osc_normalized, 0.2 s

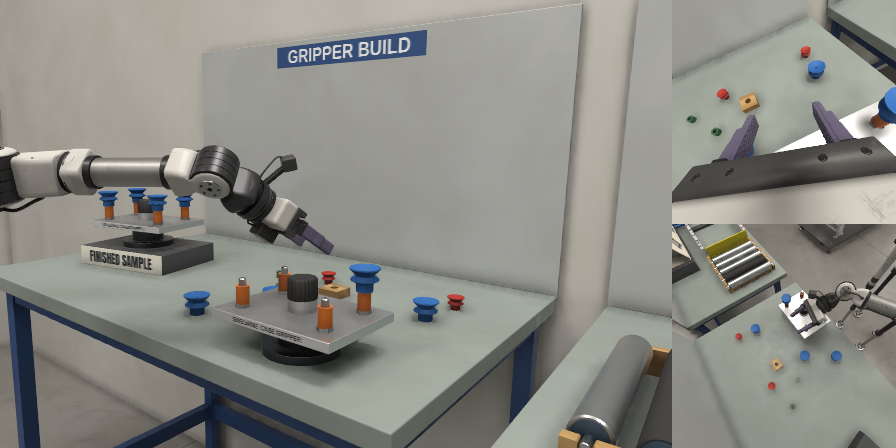R 865 -81 154, 79 -20 -58, -25 -97 0, 76. Base. Camera 167 -689 335, 77 61 -16, 62 -78 2

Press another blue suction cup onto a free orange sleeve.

[0.020, 0.260, -0.126, -0.001, -0.006, 0.080, -0.39, 0.000, 0.000, 0.000]
